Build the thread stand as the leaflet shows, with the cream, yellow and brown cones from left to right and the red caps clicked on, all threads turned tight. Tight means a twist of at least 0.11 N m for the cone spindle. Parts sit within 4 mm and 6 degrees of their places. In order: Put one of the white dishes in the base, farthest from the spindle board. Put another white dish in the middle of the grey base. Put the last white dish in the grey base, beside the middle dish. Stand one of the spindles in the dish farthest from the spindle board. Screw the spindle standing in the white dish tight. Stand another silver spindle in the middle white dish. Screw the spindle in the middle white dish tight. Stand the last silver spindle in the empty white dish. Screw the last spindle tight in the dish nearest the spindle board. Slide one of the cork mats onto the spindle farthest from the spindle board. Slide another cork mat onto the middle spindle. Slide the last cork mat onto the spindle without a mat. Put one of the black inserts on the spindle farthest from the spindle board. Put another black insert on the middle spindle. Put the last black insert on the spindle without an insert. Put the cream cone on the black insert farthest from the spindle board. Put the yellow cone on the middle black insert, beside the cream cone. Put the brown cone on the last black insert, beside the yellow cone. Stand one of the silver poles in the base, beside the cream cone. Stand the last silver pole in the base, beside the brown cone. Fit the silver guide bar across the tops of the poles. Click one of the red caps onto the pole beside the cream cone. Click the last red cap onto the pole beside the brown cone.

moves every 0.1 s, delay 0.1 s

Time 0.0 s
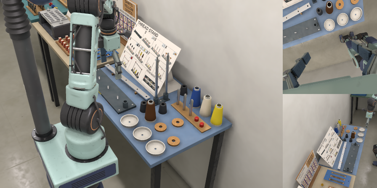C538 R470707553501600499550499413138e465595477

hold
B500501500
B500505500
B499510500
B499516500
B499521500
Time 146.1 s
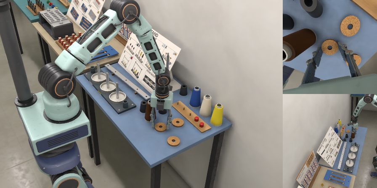C538 R526782549500600499598500480057e487634546

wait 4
R500501500
hold
hold
R500492500
R500481501
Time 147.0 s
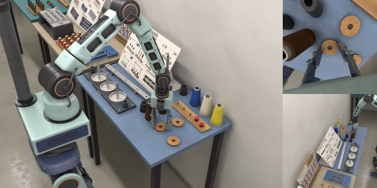C538 R526782549500600499598500480057e488634546

R499465502
R497454503
R495448506e467467497
R492448510e464469497
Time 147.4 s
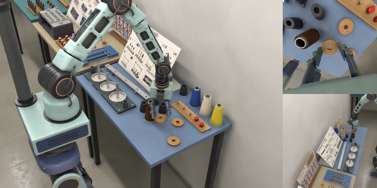C538 R525766550500600499598500480057e480624544

R486451516e463472498
R480457522e463476499
R474468530e466483502
R470479535e469489505
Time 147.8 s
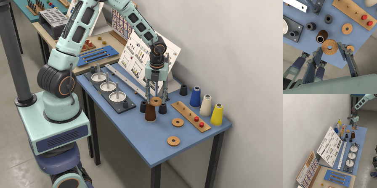C538 R518746558501600499598499480057e464611542

R466489538e473494509
R463496540e476497511
R463500541e477500512
R463502541501500500500e479502513
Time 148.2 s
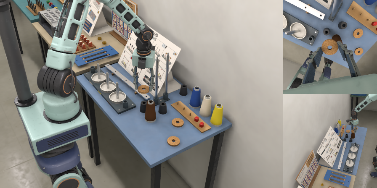C538 R503742574500600498598499480057e452608545

R463503541e480503513
R462503541e480505514
R462503541e480506515
R464503540e481507515
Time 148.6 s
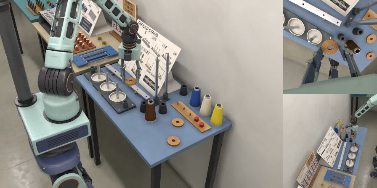C538 R487743592501600499598499480057e442610551

R464503540e481510515
R464504541e481512516
R466504541e482513517
R466504542
